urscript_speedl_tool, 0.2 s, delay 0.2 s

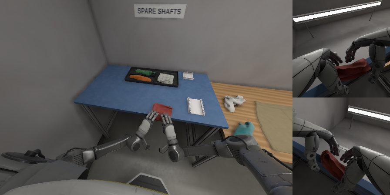R 123 653 388, -19 34 92, -7 -94 33, 82, tips 11 2 134, 25 100 135, 6 100 135, -12 100 131. L 66 642 399, 55 34 76, -20 94 -27, 79, tips 11 -3 134, 25 -99 136, 6 -99 135, -12 -100 131. Base. Head 12 46. Camera 636, 0 72 69, 100 0 0

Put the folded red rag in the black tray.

speedl(in_tool([-0.018, 0.031, 0.033, 0.00, 0.00, 0.00]), a=5) # right
rq_move(54) # right
set_thumb([0.000, 0.000, 0.000]) # right
set_index([0.000, 0.000, 0.000]) # right
set_middle([0.000, 0.000, 0.000]) # right
set_ring([0.000, 0.000, 0.000]) # right
speedl(in_tool([-0.017, -0.026, 0.031, 0.00, 0.00, 0.00]), a=5) # left
rq_move(59) # left
set_thumb([0.000, 0.000, 0.000]) # left
set_index([0.000, 0.000, 0.000]) # left
set_middle([0.000, 0.000, 0.000]) # left
set_ring([0.000, 0.000, 0.000]) # left
set_base([0.000, 0.000, 0.00])
set_head([0.00, 0.00])
